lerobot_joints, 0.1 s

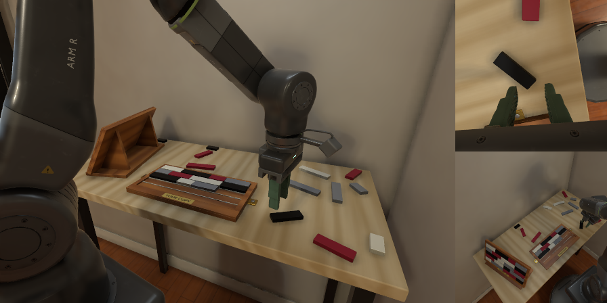R joints 28 27 101 3 49 64, 398 -245 68, 7 1 -100, -99 8 -7, 35. Torso joints 408. Base. Camera -20 -364 342, 80 47 -37, 51 -86 0
{"j1.pos": 28.3, "j2.pos": 26.7, "j3.pos": 101.1, "j4.pos": 3.4, "j5.pos": 48.9, "j6.pos": 64.4, "grip.pos": 32, "t1.pos": 407.8, "forward.pos": 0.0, "left.pos": 0.0, "turn_left.pos": 0.0}

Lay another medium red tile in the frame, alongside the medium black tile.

{"j1.pos": 34.2, "j2.pos": 30.3, "j3.pos": 95.8, "j4.pos": 1.7, "j5.pos": 51.9, "j6.pos": 62.0, "grip.pos": 32, "t1.pos": 407.8, "forward.pos": 0.0, "left.pos": 0.1, "turn_left.pos": 0.0}
